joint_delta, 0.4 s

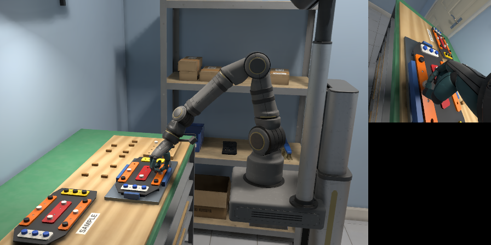R joints 42 6 46 130 51 25 -85, 428 99 46, 1 0 -100, 71 70 1, 0, tips 14 32 88, 16 45 89, 5 37 61. Torso joints 495. Base. Camera 155 1283 608, 15 -94 -30, -99 -16 1

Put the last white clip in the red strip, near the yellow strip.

R547505447449454590477509t500492502i498509502m500500501 B500500500
